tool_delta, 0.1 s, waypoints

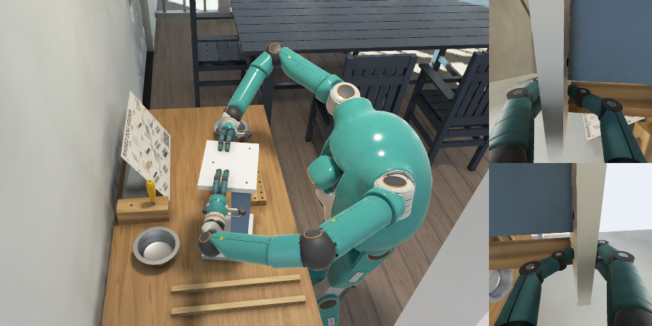R -35 926 1028, -10 -5 -99, 1 -100 5, 11, tips 0 -1 140, 12 27 149, -12 27 149. L -34 924 908, 10 -5 99, -1 100 5, 11, tips 0 2 140, 12 -26 148, -12 -26 148. Base. Camera 1283, 2 68 73, 100 -4 0

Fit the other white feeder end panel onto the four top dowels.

R500483500505500501489t500499500i500499500m500499500 L500516499495500500489t500499500i500501500m500501500 B500500500
